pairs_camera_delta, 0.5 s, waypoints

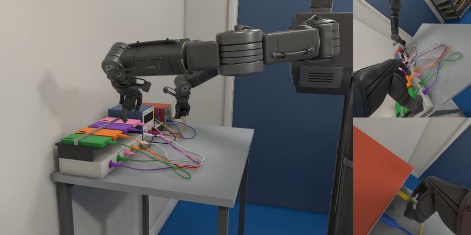R 4 10 1669, -22 97 12, 28 -5 96, 6, tips 15 26 90, 15 53 92, 5 37 62, -8 34 56, -18 33 50. L -132 1 968, -19 92 35, -29 29 -91, 38, tips 13 -4 96, 13 -74 97, 5 -37 62, -8 -34 55, -18 -33 50. Base. Camera 1255, 1 -97 -24

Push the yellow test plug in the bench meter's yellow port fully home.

R: position x=-2 y=+5 z=+1 rotation rx=+0.1 ry=+0.0 rz=+0.1 grip=-6 thumb thumb_x=+0 thumb_y=+4 thumb_z=+0 index index_x=+1 index_y=-5 index_z=+0 middle middle_x=+0 middle_y=+0 middle_z=+0 ring ring_x=+0 ring_y=+0 ring_z=-1 little little_x=+0 little_y=+0 little_z=+0 | L: position x=+0 y=+0 z=+0 grip=+1 thumb thumb_x=+0 thumb_y=+0 thumb_z=+0 index index_x=+0 index_y=+0 index_z=+0 middle middle_x=+0 middle_y=+0 middle_z=+0 ring ring_x=+0 ring_y=+0 ring_z=+0 little little_x=+0 little_y=+0 little_z=+0 | base forward=+0 left=+0 turn_left=+0.0
